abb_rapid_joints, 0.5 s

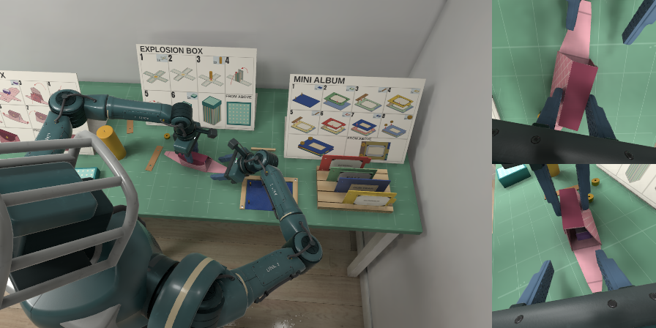R joints 55 30 -68 79 -73 58 -68, 490 -9 48, -8 79 -61, 99 11 0, 63. L joints 89 24 -104 86 -90 76 -21, 492 90 69, 0 1 -100, -99 -10 0, 35. Torso joints 383. Base. Camera -4 -377 1056, 46 24 -85, 43 -90 -3
T_ROB_R: MoveAbsJ [54.5,30.0,-68.1,78.8,-72.7,58.4,-68.0], vmax, fine, tool0;
T_ROB_R: g_MoveTo 63.0;
T_ROB_L: MoveAbsJ [89.5,24.0,-104.2,86.5,-89.6,76.1,-21.5], vmax, fine, tool0;
T_ROB_L: g_MoveTo 34.7;
Set_torso [383.2];
Set_base [0.0,0.0,0.0];

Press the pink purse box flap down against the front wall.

T_ROB_R: MoveAbsJ [54.6,30.0,-68.1,78.9,-72.7,58.5,-67.8], vmax, fine, tool0;
T_ROB_L: MoveAbsJ [91.2,24.1,-106.6,88.2,-91.4,73.4,-19.3], vmax, fine, tool0;
T_ROB_L: g_MoveTo 32.8;
Set_torso [382.3];
Set_base [0.1,-0.1,0.0];
